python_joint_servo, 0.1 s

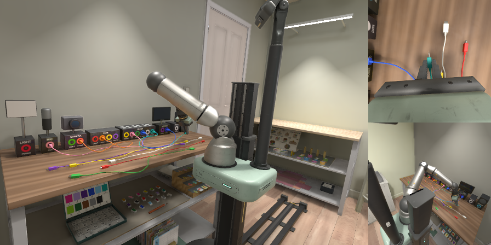R joints 53 59 -78 116 61 42 10, -190 -450 58, -41 -9 -91, -21 98 0, 11. Torso joints 467. Base. Camera 783 491 364, -70 -70 -17, -71 70 6
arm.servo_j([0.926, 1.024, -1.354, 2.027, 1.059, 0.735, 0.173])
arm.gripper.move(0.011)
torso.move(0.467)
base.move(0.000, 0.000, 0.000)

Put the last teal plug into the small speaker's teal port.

arm.servo_j([0.996, 0.938, -1.314, 1.999, 1.057, 0.688, -0.024])
arm.gripper.move(0.000)
